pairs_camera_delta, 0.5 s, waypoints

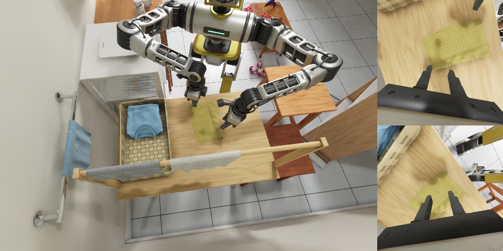R 37 -120 891, 3 41 91, 35 -86 37, 40. L 163 -13 848, -30 42 86, 33 -80 50, 40. Base. Camera 885, 0 -39 -92

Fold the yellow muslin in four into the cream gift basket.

R: position x=-13 y=+38 z=-15 rotation rx=+0.5 ry=-8.1 rz=-21.5 | L: position x=-3 y=-26 z=+11 rotation rx=+8.1 ry=-15.2 rz=-16.8
